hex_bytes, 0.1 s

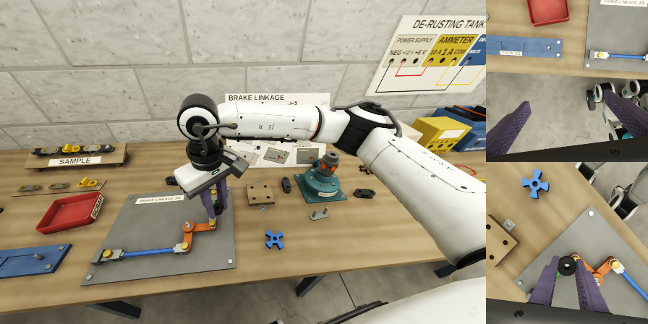R -69 375 248, 1 100 -1, -73 1 -68, 29. L -442 200 61, 0 100 0, 96 0 29, 128. Base. Camera 1256, 0 65 76, 100 0 0

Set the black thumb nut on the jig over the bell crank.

7058F47F07FE7E3697DA8800800800800800800000800800800
